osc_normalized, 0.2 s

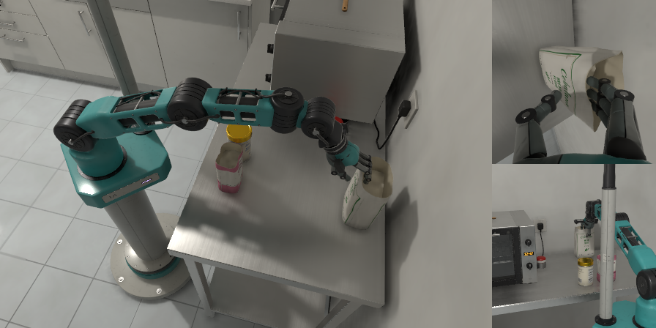R 565 577 1071, 42 42 -81, 57 57 59, 34, tips 0 -25 121, 19 24 123, 0 24 123, -19 24 123. Camera 837 69 1795, -51 31 -81, 51 86 1

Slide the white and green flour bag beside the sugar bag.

[0.010, 0.008, -0.034, 0.000, 0.000, 0.000, 0.37, 0.000, -0.006, 0.007, 0.000, -0.006, 0.001, 0.000, 0.000, 0.000, 0.000, 0.000, 0.000]
